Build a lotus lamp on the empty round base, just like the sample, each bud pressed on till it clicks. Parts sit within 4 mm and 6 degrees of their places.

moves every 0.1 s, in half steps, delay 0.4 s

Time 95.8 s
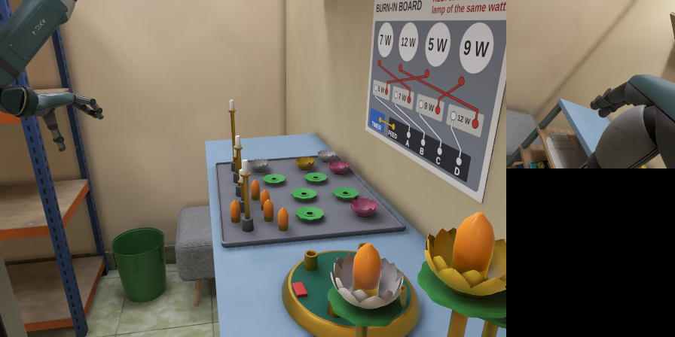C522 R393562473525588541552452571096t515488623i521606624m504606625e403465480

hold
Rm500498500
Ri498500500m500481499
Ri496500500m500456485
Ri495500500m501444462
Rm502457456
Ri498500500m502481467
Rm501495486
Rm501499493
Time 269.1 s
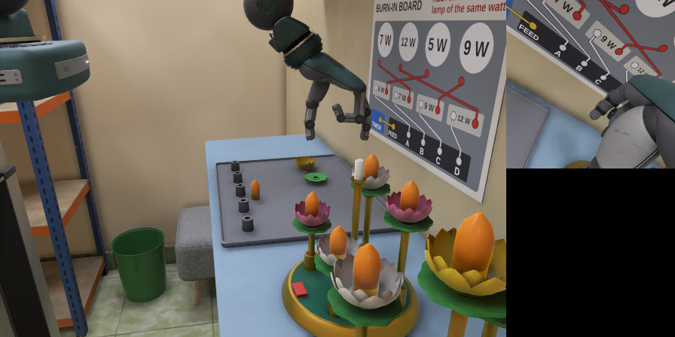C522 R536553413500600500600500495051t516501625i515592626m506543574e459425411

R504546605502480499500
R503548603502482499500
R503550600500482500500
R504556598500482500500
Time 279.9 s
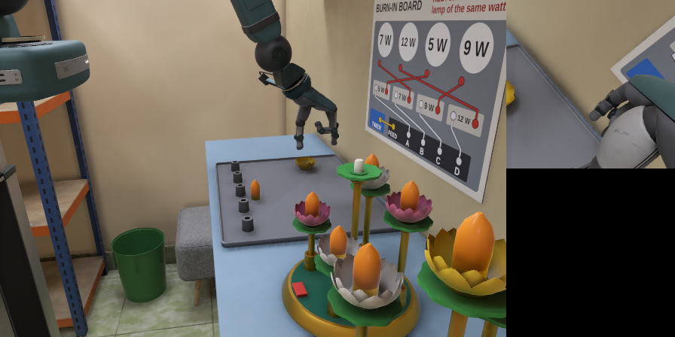C522 R536574467500600499594500533048t516503625i515590626m506544574e469446442

R494534554502492499500
R497522528502496499500
R499512510
R498506501
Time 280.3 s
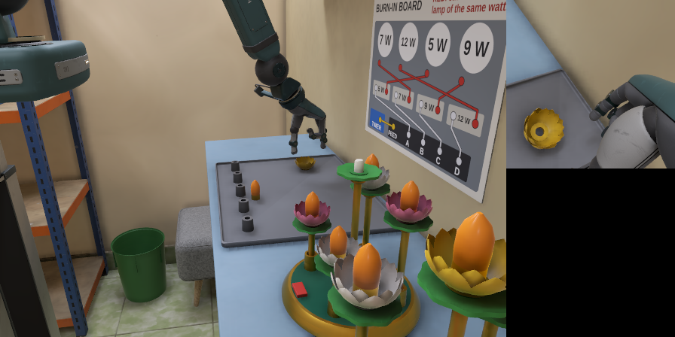C522 R535584488500600499589501545048t516503625i515590626m506544574e470457452

hold
hold
hold
R500508500t499504500i500496500
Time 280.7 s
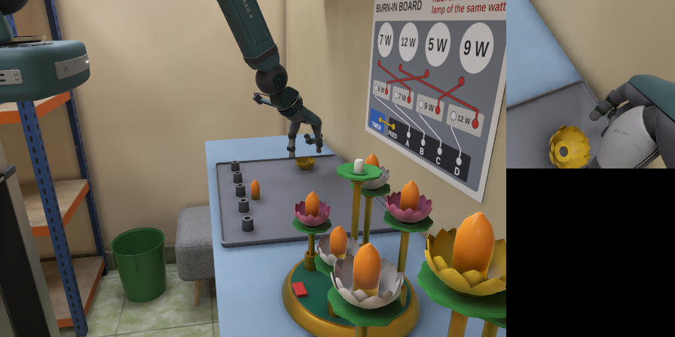C522 R534588493500600500588500547048t516503625i515590626m506544574e470461454

R500516500
R500520500
R500520500t500503500i500496500
R500518500t500503500i500496500
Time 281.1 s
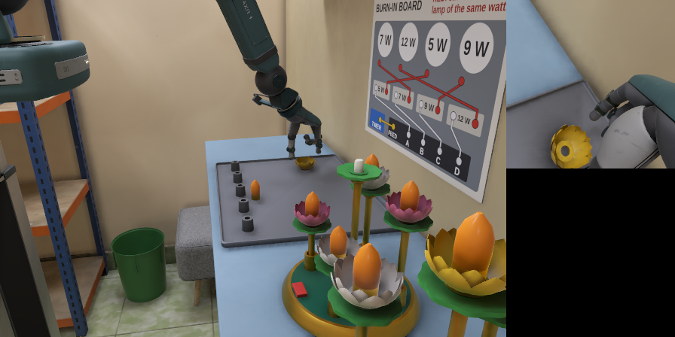C522 R534589493500600500588500547048t515504625i515589626m506544574e470461454

R502512499t500503500i500496500
Rt500503500i500496500
Rt500503500i500495500
Rt500503500i500495500
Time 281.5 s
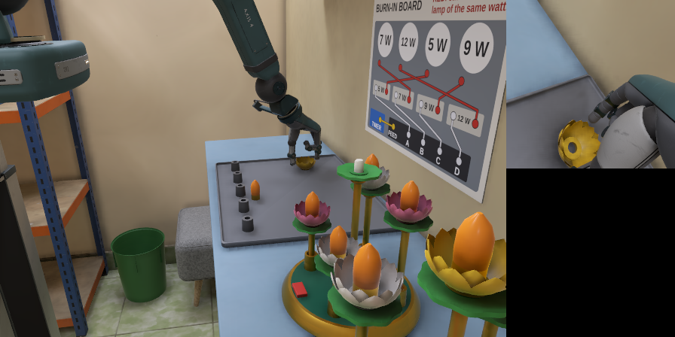C522 R534593493500600500588500547040t515508625i515583626m506544574e471465455

Rt500503500i500495500
Rt500503500i500495500
Rt500501500i500498500
Rt501505499i501494499m500500499
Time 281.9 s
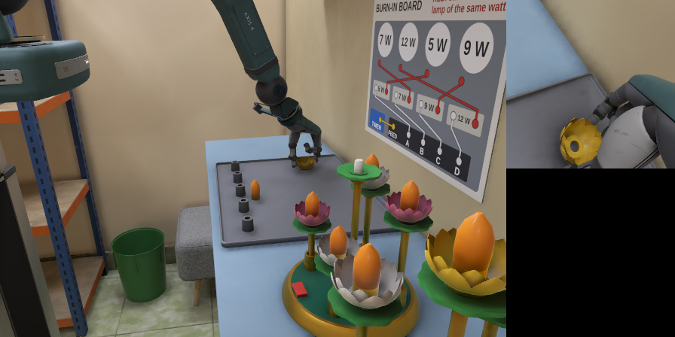C522 R534594493500600500588500547035t515511625i515579626m506544574e471465455

Rt501509499i501491498m500500497
Rt501511499i501490498
Rt501512499i501489498m500500497
R499498498m500500497
R499482491500502500500m500500497
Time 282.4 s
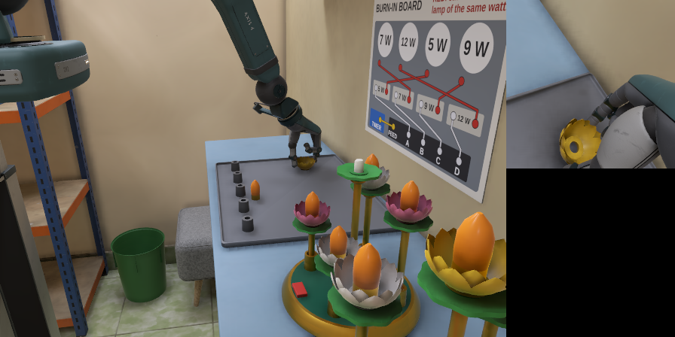C522 R534594493500600500588500547032t515512624i515576625m506544573e471465455

R499464477500504500500m500500497
R501454450500508500500
R500450423500512500500m500500497
R499448407500516500500
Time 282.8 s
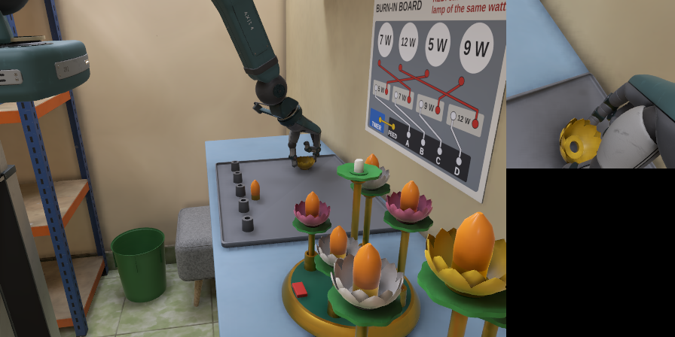C522 R534592492500600500589500546032t515513624i515575625m506544569e471464454

R500450400498518501500m500500497
R501452399498518501500
R500452397498518501500
R499452396498520501500m500501498
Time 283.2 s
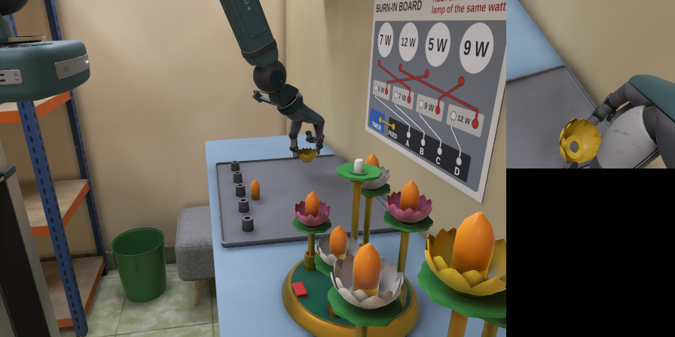C522 R534580475501600501593499537032t515513624i515575625m506544565e470452446

R501454395498520501500
R502456396498520501500
R501456395498520501500
R501456392500522500500
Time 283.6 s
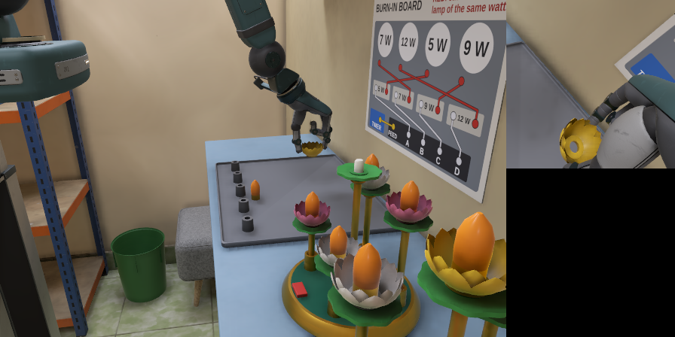C522 R534569453500600500597499523032t515513624i515575625m506544563e468440434

R500456393500522500500
R500458393498520501500
R501458392498520501500
R501458392500522500500
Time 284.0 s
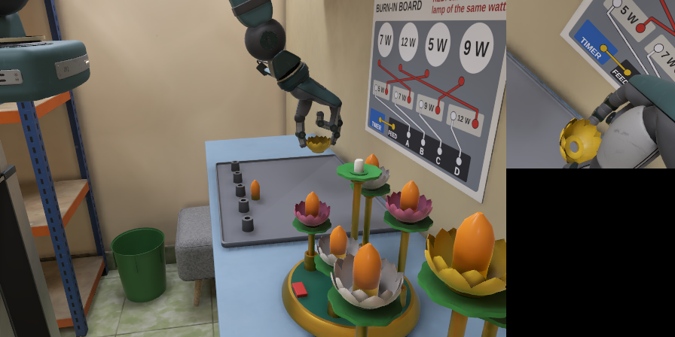C522 R534560431501600501600499507032t515513624i515575625m506545562e464431422

R500458393500522500500
R499460391498520501500
R499460391498520501500
R499460391500522500500
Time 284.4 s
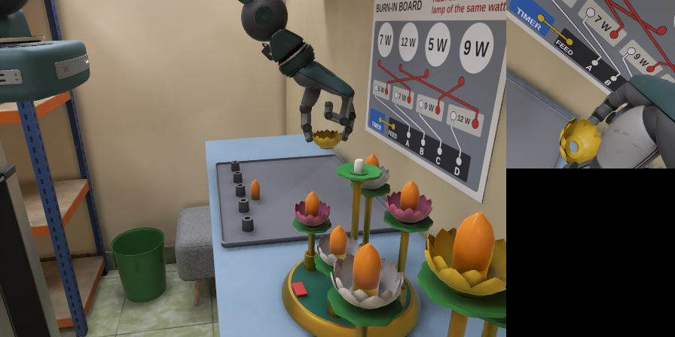C522 R534551408500600500600500491032t515513624i515575625m506545562e459424412

R499462391500522500500
R499464391498520501500
R498470394498518501500
R498482413500516500500
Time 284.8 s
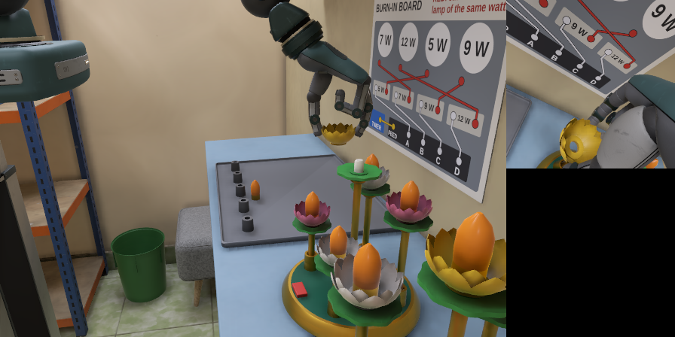C522 R534543388500600500597500477032t515513624i515575625m506545562e453420403

R498494435500512500500
R498504463
R498506487
R498504497
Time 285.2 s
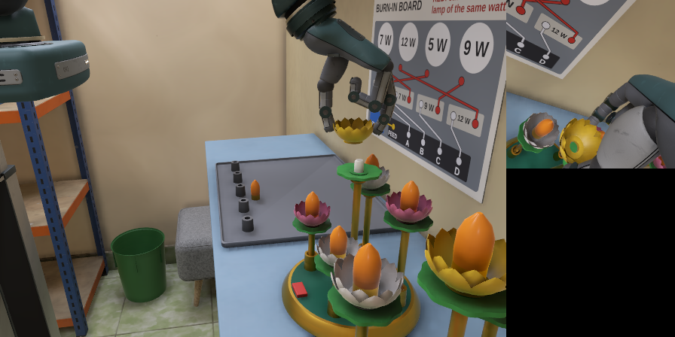C522 R535536367500600501593500464032t515513624i515575625m506545562e450420396

R499502498
hold
hold
hold
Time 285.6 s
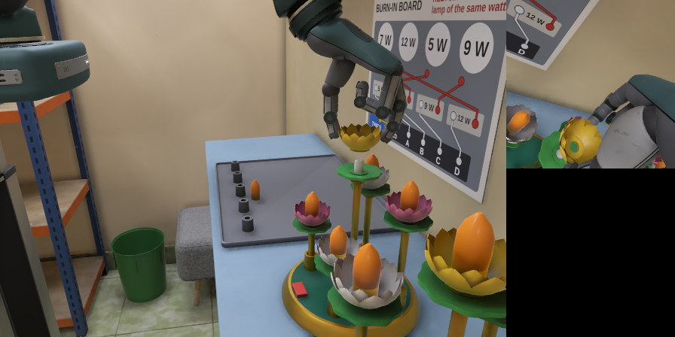C522 R534537363500600500592500461032t515513624i515575625m506545562e450421394

R500504500
R500508500
R502512499
R500512500
R500512500
R500510500
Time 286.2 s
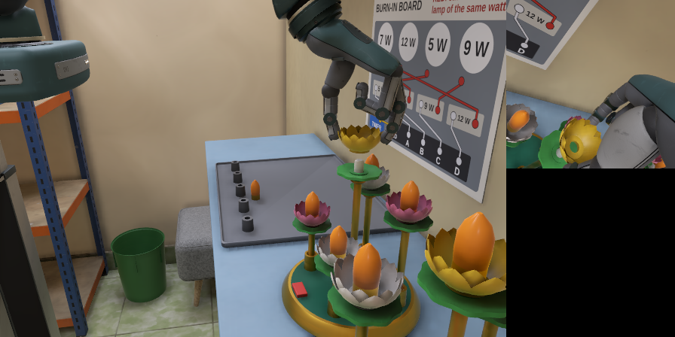C522 R534538363500600500592500462032t515513624i515575625m506545562e451421393

R500510500
R500510500
R500510500
R500510500
